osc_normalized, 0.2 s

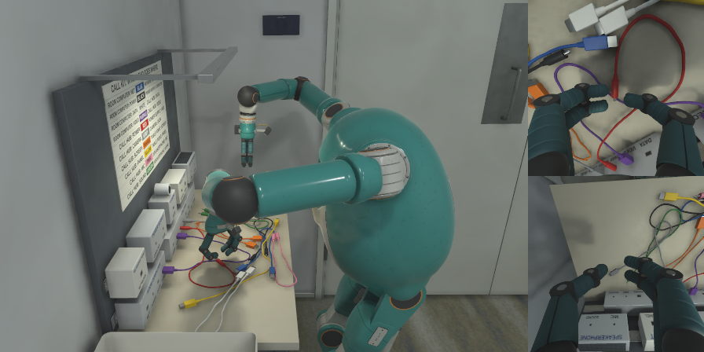R 361 -313 183, 4 0 -100, 0 100 0, 23, tips 0 -20 146, 12 19 146, -12 19 147. L 425 71 33, 4 -4 -100, 75 66 0, 19, tips 0 19 130, 12 -17 131, -12 -17 131. Base. Camera 284 1058 682, 1 -93 -38, -100 -1 -1

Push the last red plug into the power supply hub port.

[0.000, 0.000, 0.000, 0.000, 0.000, 0.000, 0.64, 0.000, 0.000, 0.000, 0.000, 0.000, 0.000, 0.000, 0.000, 0.000, 0.006, 0.002, -0.117, 0.001, 0.003, 0.008, 0.71, 0.000, 0.000, 0.000, 0.000, 0.000, 0.000, 0.000, 0.000, 0.000, 0.000, 0.000, 0.000]
